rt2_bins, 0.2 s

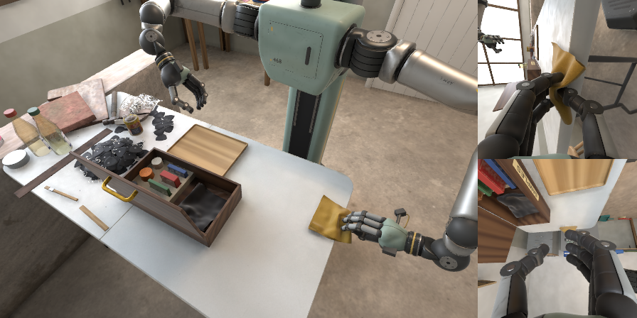R 468 -146 241, 8 75 -66, -100 4 -7, 26, tips 0 -23 145, 23 21 147, 0 21 147, -23 22 146. L 412 411 21, 10 -95 -31, -5 31 -95, 0, tips 0 8 145, 23 1 145, 0 -10 149, -23 -1 146. Base. Camera 884 418 729, -49 -46 -74, -64 77 -4

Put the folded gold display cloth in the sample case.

0 128 128 128 128 128 128 200 128 128 128 128 128 128 128 128 128 128 128 128 128 128 143 141 135 117 255 128 128 128 128 128 128 128 128 128 128 128 128 128 128 128
